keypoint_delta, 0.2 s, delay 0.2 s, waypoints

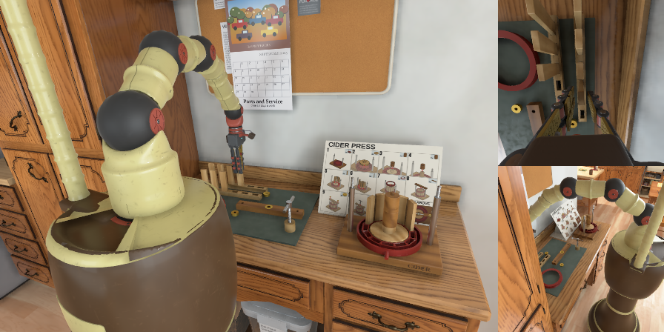R -96 576 1338, 0 100 0, 41 1 91, 28. Base. Camera 699, -4 39 92, 100 9 0

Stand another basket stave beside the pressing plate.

R500503499500501502500500502 B500501500
